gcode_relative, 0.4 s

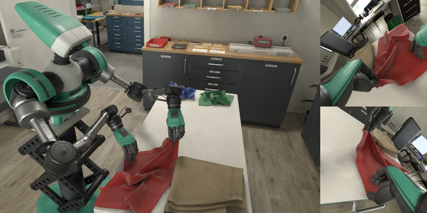R 397 -37 797, 3 0 -100, 93 -38 3, 26, tips 14 26 124, 21 68 125, 4 68 125, -13 68 121, -27 69 109. L 581 31 884, 6 0 -100, -33 94 -2, 0, tips 13 -39 125, 21 -50 126, 4 -51 126, -13 -47 122, -28 -49 109. Base. Camera 801 -826 1520, -28 84 -47, 95 32 2

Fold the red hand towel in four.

T1 G91 G1 X0.0 Y0.0 Z0.0 A0.0 B0.0 C0.0 S13.8
T1 M100 (thumb) -0.5 2.9 0.1
T1 M100 (index) 0.0 -5.0 0.1
T1 M100 (middle) 0.0 -4.2 -0.1
T1 M100 (ring) 0.0 -5.2 0.0
T1 M100 (little) -0.1 -5.4 0.0
